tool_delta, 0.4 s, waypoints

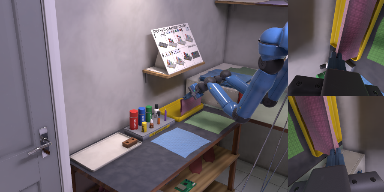R 419 772 2125, -59 65 49, -49 -76 42, 3. L 284 770 1967, -58 65 50, 49 76 -42, 3. Base. Camera 938, 0 36 93, 100 0 0

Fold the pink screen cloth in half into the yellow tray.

R499541553487500500497 L502460553513500500502 B500500500
